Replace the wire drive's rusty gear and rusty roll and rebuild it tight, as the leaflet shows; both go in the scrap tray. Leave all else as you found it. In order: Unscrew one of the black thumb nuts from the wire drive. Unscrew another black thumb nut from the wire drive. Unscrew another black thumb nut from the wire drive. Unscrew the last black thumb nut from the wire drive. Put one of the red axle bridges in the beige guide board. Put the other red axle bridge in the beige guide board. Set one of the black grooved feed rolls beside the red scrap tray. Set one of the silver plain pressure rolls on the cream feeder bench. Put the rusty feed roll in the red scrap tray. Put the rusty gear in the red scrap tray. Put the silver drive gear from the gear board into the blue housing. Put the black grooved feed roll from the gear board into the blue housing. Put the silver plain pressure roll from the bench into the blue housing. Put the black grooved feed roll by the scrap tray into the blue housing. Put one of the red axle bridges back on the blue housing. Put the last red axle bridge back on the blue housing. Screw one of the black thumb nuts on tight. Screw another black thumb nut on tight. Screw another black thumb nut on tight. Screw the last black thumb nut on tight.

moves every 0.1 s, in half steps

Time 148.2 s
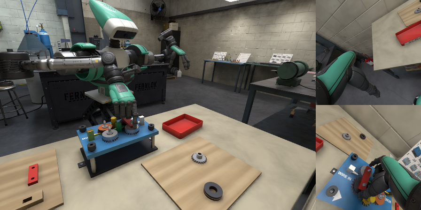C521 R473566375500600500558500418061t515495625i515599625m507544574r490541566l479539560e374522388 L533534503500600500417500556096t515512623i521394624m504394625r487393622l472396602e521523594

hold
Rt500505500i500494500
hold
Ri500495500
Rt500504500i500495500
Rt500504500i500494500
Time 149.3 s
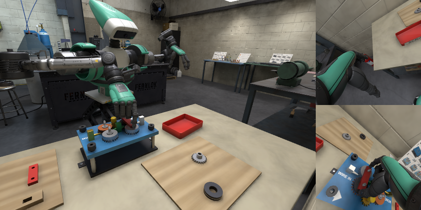C521 R473566375500600500557500418051t515501625i515591626m507544571r490541563l479539557e374521388 L533534503500600500417500556096t515512623i521394624m504394625r487393622l472396602e521523594

Rm500500497r500500497l501501497
Rm500500497
Rm500500497r500500497l500500498
R500498500m500500497l500500498
R500496500m500500497r500501497l500500498
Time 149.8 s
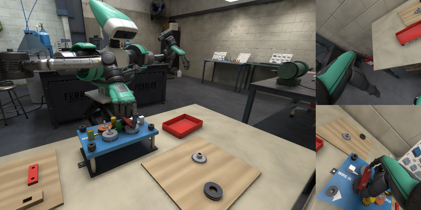C521 R473566375500600500557500418051t516501625i515591626m507544566r491540559l479540553e374521388 L533534503500600500417500556096t515512623i521394624m504394625r487393622l472396602e521523594

R500488500
R500476500m500501498l500501499
R500468500m500501498r499501499l500501499
R498468500
R498476502
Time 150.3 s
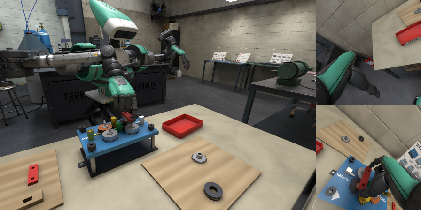C521 R473560375500600500558500418051t516501625i515591626m507545563r490542557l479541552e374521388 L533534503500600500417500556096t515512623i521394624m504394625r487393622l472396602e521523594

R500488500r500501499l500501499
hold
R500500500
hold
hold
R481498490
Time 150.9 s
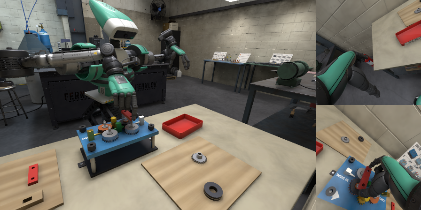C521 R473559375500600500558500418051t516501625i515591626m507545563r490543556l478542551e374520388 L533534503500600500417500556096t515512623i521394624m504394625r487393622l472396602e521523594

R457498477
R431496461
R414496451
R406496448
R406494448e441550551
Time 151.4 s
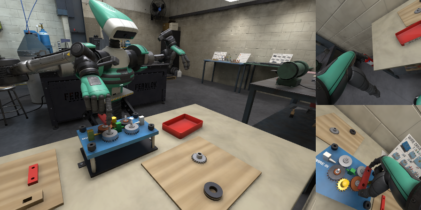C521 R455558365500600500558500418051t516501625i515591626m507545563r490543556l478542551e358529397 L533534503500600500417500556096t515512623i521394624m504394625r487393622l472396602e521523594

R405496446
R407500446
R408514448
R414530451e467532548
R423554456e471530548
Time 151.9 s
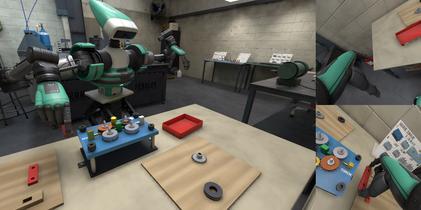C521 R430561351500600501558500418051t516501625i515591626m507545563r490543556l478542551e346540411 L533534503500600500417500556096t515512623i521394624m504394625r487393622l472396602e521523594

R435572463e475526545
R446584470e478518541
R459590476e484518534
R474586487e491512523
R487576493e494512517
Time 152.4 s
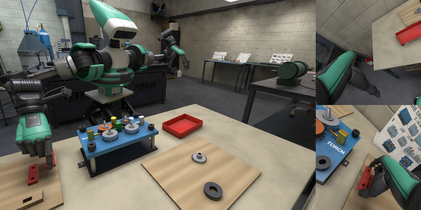C521 R417585344500600501558501418051t516501625i515591626m507545563r490543556l478542551e342545420 L533534503500600500417500556096t515512623i521394624m504394625r487393622l472396602e521523594

R496556498
R500536500
R500518500
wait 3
Rt500514500i500486500
R500500500t500505500i500495500
Rt500499500i500501500
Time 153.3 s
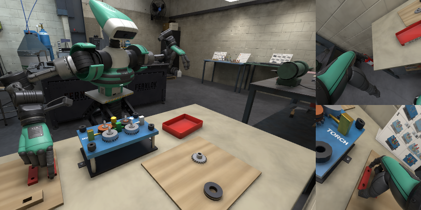C521 R416592344500600500558500418053t516500624i515591625m507545563r490543556l478542551e341546421 L533534503500600500417500556096t515512623i521394624m504394625r487393622l472396602e521523594

R500498500t500499500i500501500
R500496500t500499500i500502500
R500494500t500498500i500502500
R500490500t500495500i500506500m500500502r500499501l500499501
R500486500m500499506r500497503
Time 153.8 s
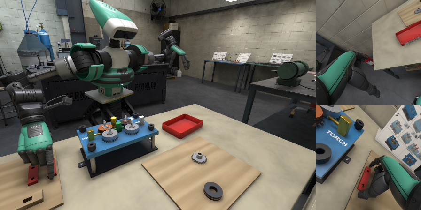C521 R416591344500600500557500418058t515497624i515595625m507545563r490542556l478541551e341546421 L533534503500600500417500556096t515512623i521394624m504394625r487393622l472396602e521523594

R500482500t500498500r500498506l501498505
R500482502i500501500m500500506r500499504l501499504
Rm500500506r500500503l501498504
R500496500r500500502l500499504
Rr500500502l500500504
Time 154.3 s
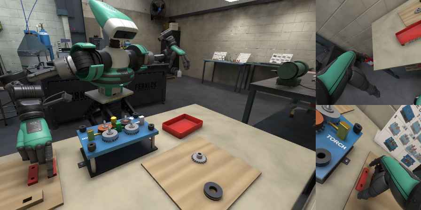C521 R416588344500600500557500418062t515495624i515599625m507544573r490540563l479538558e341545421 L533534503500600500417500556096t515512623i521394624m504394625r487393622l472396602e521523594

Rr500500502
R500494500t499503500i500497500m500500501r500500503
R500474500500492500500t499509500i500491500
R504452504500482500500t500512500i500488500e503500494
R517428512500464500500t500512500i500488500e508500485
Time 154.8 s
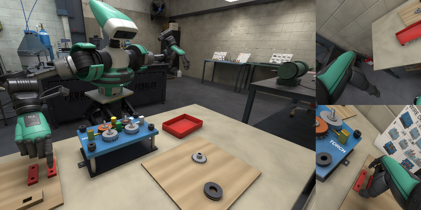C521 R417581344500600500565500424046t515505624i515588625m507544574r490540566l478539560e341545420 L533534503500600500417500556096t515512623i521394624m504394625r487393622l472396602e521523594

R533412522500444500500t500503500i500498500e517494470
R546408533500434500500t500508500i500492500m500500498r500500499l501500499
R557416540500434500500t500503500i500497500m499500500r500500501l501500500
R570432547500434500500t500505500i500495500r499500500
R578452554502432500500t500500499i500501500m500500501r500500501
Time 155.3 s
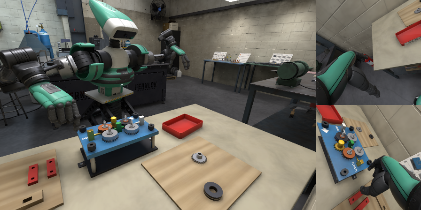C521 R432560354500600499596500473035t515512624i515581626m506544574r490540566l479539560e347540410 L533534503500600500417500556096t515512623i521394624m504394625r487393622l472396602e521523594

R585476561502432500500t500499500e544472445
R590494562502434500500t500499500i500501500
R592502564502434500500
R592504564502434500500
R590506562500434500500
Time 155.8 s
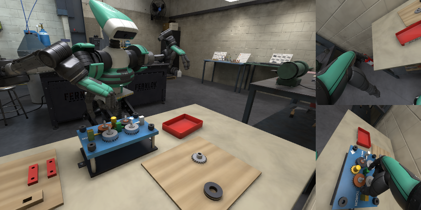C521 R456558371500600500594500534037t515511624i515582626m506544574r490540566l479539560e360530396 L533534503500600500417500555096t515512623i521394624m504394625r487393622l472396602e521523594

R585506561500436500500
R570504550502448498500
R550504535502464498500
R524502517500482498500
hold
